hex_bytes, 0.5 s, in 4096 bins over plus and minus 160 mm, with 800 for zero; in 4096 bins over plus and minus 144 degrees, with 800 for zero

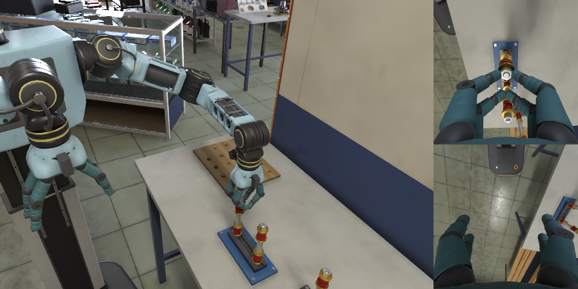R -252 410 407, 0 100 0, 74 0 67, 112, tips 19 -66 131, 19 66 131, -19 66 131, -19 -66 131. L 97 619 622, 0 100 0, 90 0 44, 12, tips 19 15 130, 19 -13 131, -19 -6 128, -19 5 128. Base. Camera 802, 2 57 82, 100 -3 0

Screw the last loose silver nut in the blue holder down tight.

8047FE7FF80080080000080080080080080080080080080080080080086873A8008007FEB1EFFF80084381A8007908358007C981D80083681D800800800
